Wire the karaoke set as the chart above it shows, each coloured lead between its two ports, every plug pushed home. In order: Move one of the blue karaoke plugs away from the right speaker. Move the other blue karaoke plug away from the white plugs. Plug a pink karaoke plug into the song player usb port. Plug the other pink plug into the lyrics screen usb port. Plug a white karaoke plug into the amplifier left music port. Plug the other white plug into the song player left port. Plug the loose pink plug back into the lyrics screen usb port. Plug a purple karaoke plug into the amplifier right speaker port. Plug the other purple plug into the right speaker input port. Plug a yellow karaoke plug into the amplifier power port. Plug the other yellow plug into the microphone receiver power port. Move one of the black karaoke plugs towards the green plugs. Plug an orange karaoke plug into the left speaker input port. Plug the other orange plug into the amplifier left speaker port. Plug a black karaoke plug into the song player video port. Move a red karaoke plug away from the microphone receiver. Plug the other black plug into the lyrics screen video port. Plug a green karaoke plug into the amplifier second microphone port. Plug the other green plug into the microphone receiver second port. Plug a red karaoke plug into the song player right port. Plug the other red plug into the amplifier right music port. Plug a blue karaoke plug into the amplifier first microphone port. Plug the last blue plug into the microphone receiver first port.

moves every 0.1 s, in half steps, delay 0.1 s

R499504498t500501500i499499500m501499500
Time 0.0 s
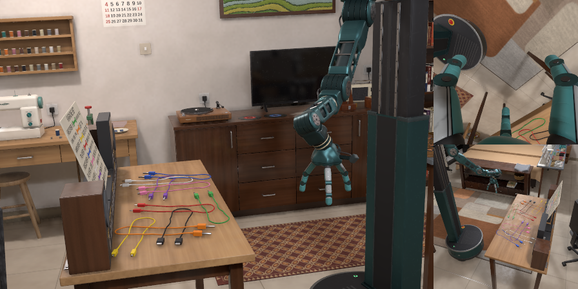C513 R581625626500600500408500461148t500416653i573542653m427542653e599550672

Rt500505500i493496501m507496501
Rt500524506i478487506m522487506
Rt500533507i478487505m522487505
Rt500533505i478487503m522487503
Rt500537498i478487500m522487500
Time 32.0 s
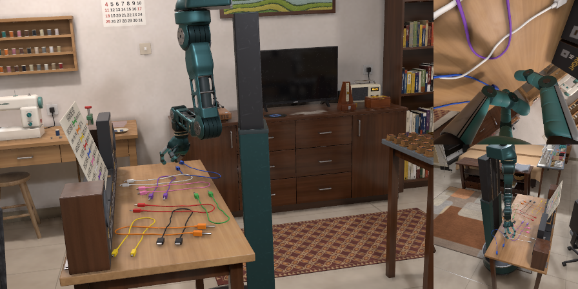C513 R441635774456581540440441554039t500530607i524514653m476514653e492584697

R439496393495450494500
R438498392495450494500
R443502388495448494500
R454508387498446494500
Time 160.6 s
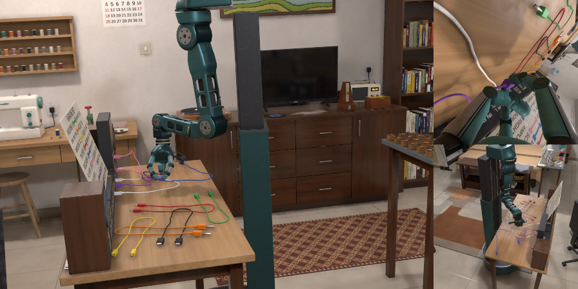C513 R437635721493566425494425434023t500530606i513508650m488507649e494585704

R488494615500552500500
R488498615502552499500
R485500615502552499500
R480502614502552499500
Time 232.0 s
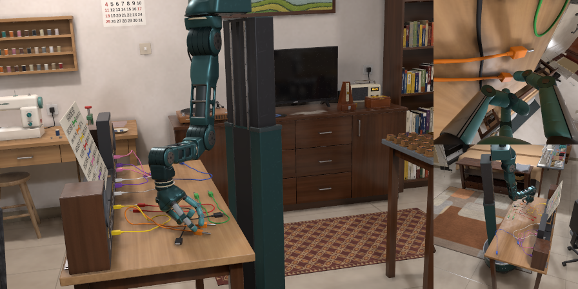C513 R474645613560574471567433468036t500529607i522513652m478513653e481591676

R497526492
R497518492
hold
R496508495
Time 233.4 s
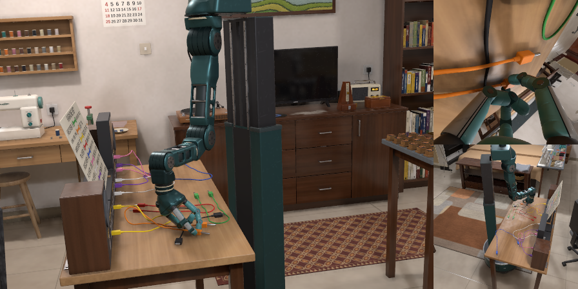C513 R474648613560574470567433468022t500529606i512507649m487508650e481591676

hold
R498482494
R497458492502504499500
R495454489500520500500
R495466486499536498500
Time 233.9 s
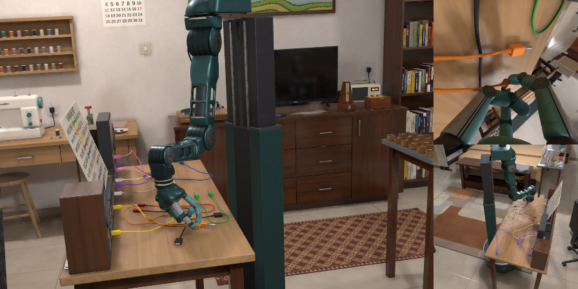C513 R474642613559575469566433466022t500529606i512507649m487508650e481591676

R495478484500548497500
R493486480500552497500
R489490478499554498500
R486492478499554498500
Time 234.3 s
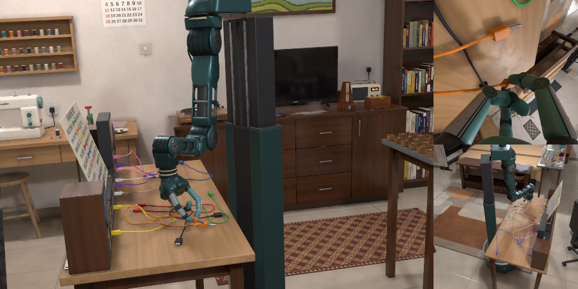C513 R473636610545574450550433446022t500529606i512507649m487508650e483591680

R483496477500554497500
R477498475500554497500
R471498474500554500500
R468500474500556500500
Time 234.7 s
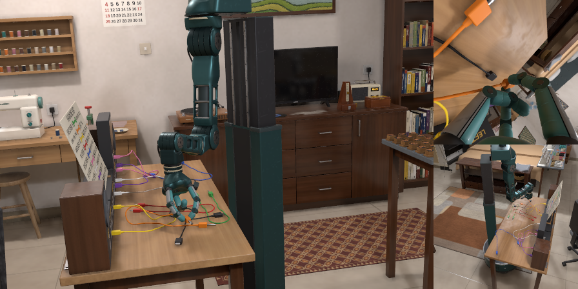C513 R468634605523574436525432431022t500529606i512507649m487508650e485592683

R464502472499556498500
R461504471499554498500
R459506471500554500500
R458506469500556500500
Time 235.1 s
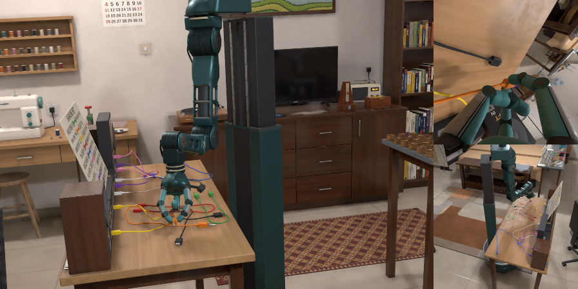C513 R461633601496573432496432427022t500529606i512507649m487508650e485591681

R458508469500556500500
R459508468500554500500
R460510470499554498500
R462510468499554498500
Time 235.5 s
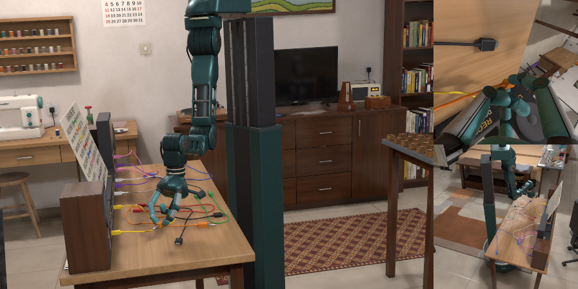C513 R451633595470573439468432434022t500529606i512507649m487508650e483590675

R466510468500556500500
R472512469500556500500
R475514469500554500500
R478516469500554500500
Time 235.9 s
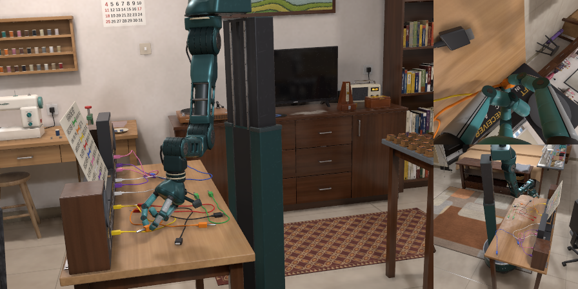C513 R444634591448573455445431453022t500529606i512507649m487508650e481588666

R480524470502554499500
R482530476504554499500
R474542482506548498500
R467556489509540498500
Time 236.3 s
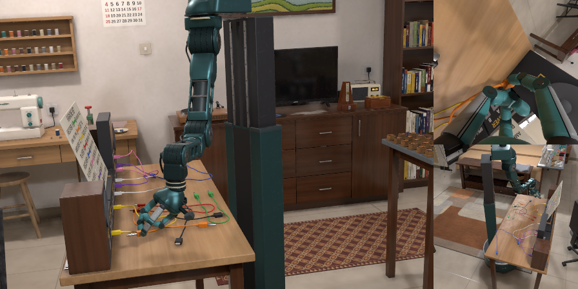C513 R440636586435573479431431477022t500529606i512507649m487508650e480583654

R465560496508524497500
R470554502506510498500
R481536504
R490510500
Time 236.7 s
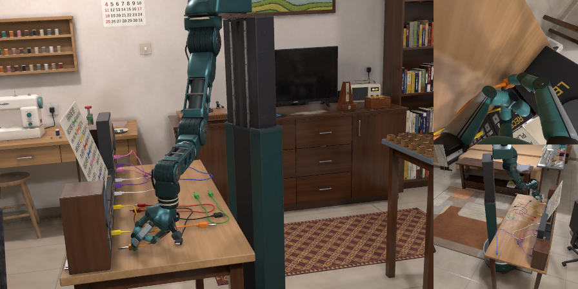C513 R433647585433574493427433485022t500529606i512507649m487508650e476578646

R498498504497500500500
R500494507
R499490506496500501500
R497492500
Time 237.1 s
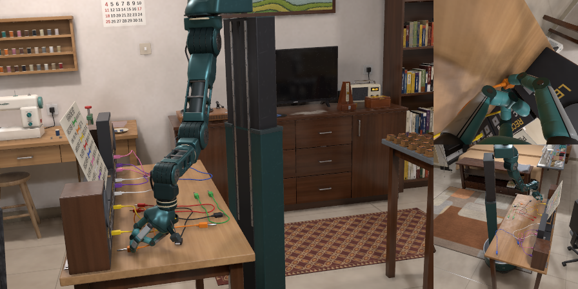C513 R433647585433574493427433485022t500529606i512507649m487508650e476580649

R497496492498500501500
R498500484498500501500
R500502483
R499502486
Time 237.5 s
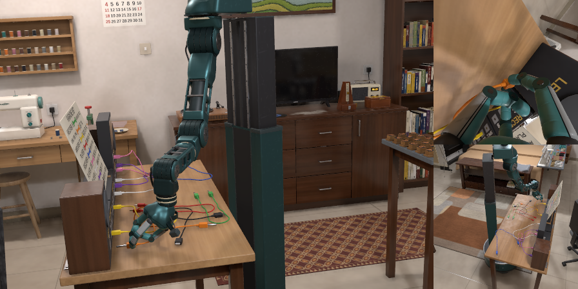C513 R433645585433573491428432487022t500529606i512507649m487508650e476580649

R498502487500500500500
hold
R498502491497500500500
R498500494
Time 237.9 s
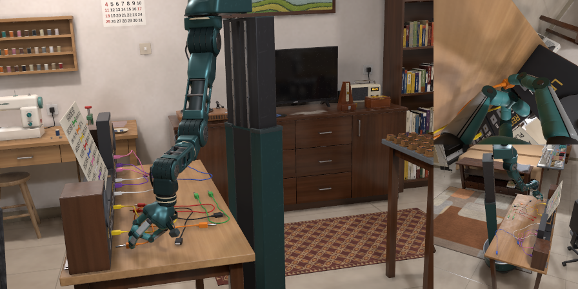C513 R432644584433573491428432487022t500529606i512507649m487508650e476579647

R498500497498500501500
R498500497
R497498500498500501500
R498496501
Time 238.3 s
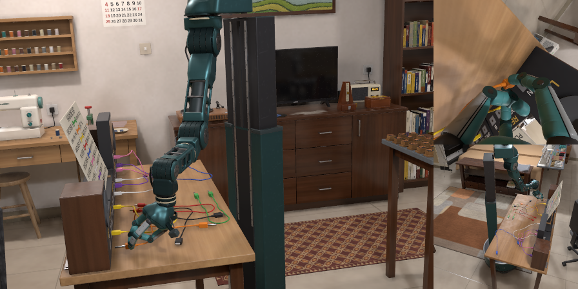C513 R432644583432573490428432488022t500529606i512507649m487508650e476580649

R500498500
R501498494498500501500
hold
R499504496500500500500
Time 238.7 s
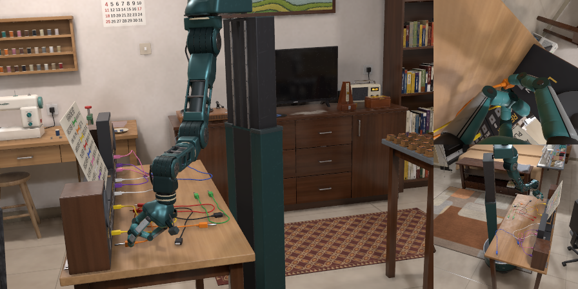C513 R432642583432572489428431489022t500529606i512507649m487508650e477580650

hold
hold
hold
hold
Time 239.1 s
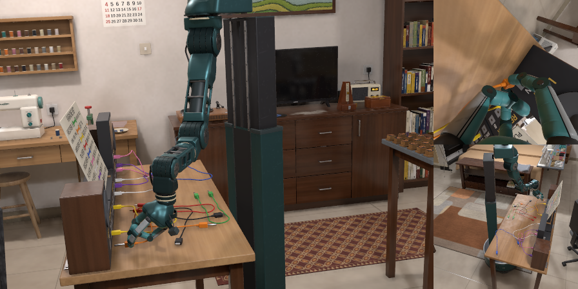C513 R432642582432572489428431489022t500529606i512507649m487508650e477581650

hold
hold
R500502497
R500502497
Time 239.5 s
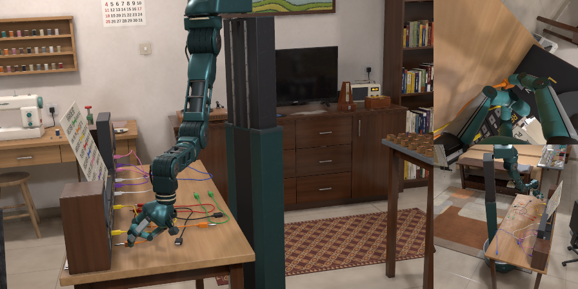C513 R432642583432572489428431489022t500529606i512507649m487508650e477581650

hold
hold
R500502500
hold
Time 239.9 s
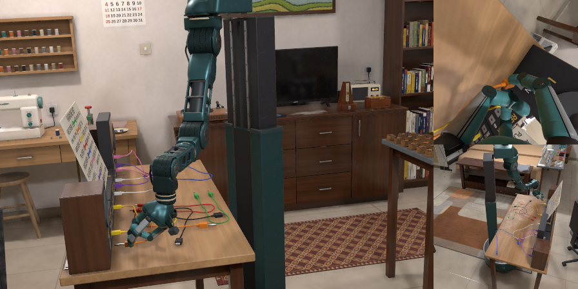C513 R432642583432572489428431489022t500529606i512507649m487508650e477581650

hold
hold
hold
R500504500
hold
